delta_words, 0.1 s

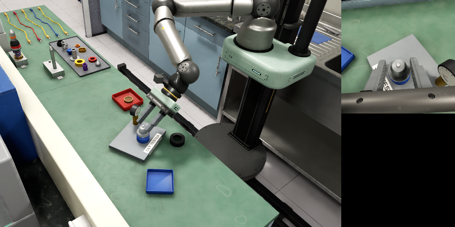R -40 683 742, -60 65 -47, -62 0 79, 39. Camera 768, 4 65 76, 100 -7 0

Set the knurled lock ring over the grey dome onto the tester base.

R right 8 up 17 away 4 tipaway 1 tipright 2 open 2
